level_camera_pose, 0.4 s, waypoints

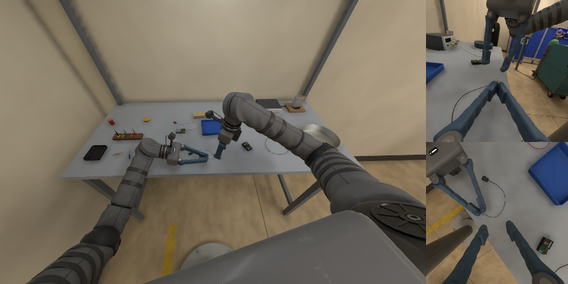R 33 492 396, -18 98 9, 41 -1 91, 44. L -35 528 383, 97 24 -1, -1 0 -100, 0. Camera 576, 0 74 67, 100 0 0
R508623349482598509541499591044 L491632346597524499499500400000

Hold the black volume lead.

R516623357494596528597499526048 L492631347595531507504512401000
